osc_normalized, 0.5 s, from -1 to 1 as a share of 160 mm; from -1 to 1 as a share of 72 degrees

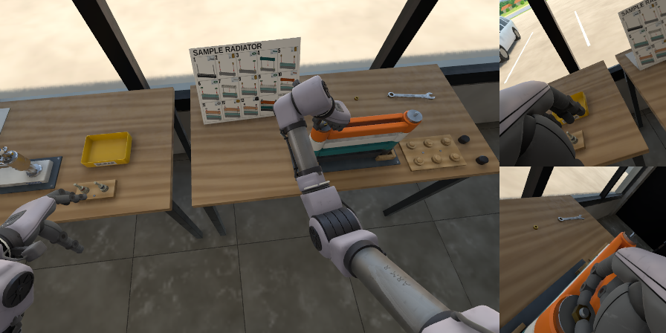R 579 -378 240, 1 0 -100, 7 -100 0, 4, tips 14 32 108, 22 58 109, 5 44 63, -12 42 56, -28 39 51. L 449 311 336, 0 -20 -98, -100 0 0, 96, tips 15 12 123, 26 -105 124, 5 -106 125, -16 -106 122, -40 -102 103. Base. Head -17 64. Camera 219 -18 873, 42 -13 -90, -30 -96 0

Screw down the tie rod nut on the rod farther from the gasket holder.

[-0.008, 0.010, 0.001, -0.003, -0.002, -0.327, 0.89, -0.013, -0.058, 0.017, 0.005, 0.047, 0.021, 0.000, -0.007, 0.007, 0.000, 0.000, 0.000, -0.001, -0.008, 0.007, 0.000, 0.000, 0.000, 0.000, 0.000, 0.000, -1.00, 0.000, 0.000, 0.000, 0.000, 0.000, 0.000, 0.000, 0.000, 0.000, 0.000, 0.000, 0.000, 0.000, 0.000, 0.000, 0.000, 0.000, 0.000, 0.000, 0.000]
